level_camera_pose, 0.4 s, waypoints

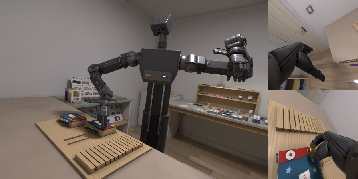R -143 327 797, 0 100 3, 8 3 -100, 18, tips 11 26 104, 20 55 105, 5 57 105, -9 36 47, -18 35 43. L 428 -19 609, 0 100 0, 29 0 96, 81, tips 13 10 103, 18 -89 104, 3 -90 105, -11 -90 102, -24 -88 86. Base. Camera 400, 1 12 99, 99 -10 0
R464582449500600503508503400018t500500500i500500500m500500500r500500500l500500500 L607495402500600500529500596081t500500500i500500500m500500500r500500500l500500500 B500500500

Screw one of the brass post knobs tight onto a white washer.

R464581449500600500445500417019t500499500i500501500m500501500
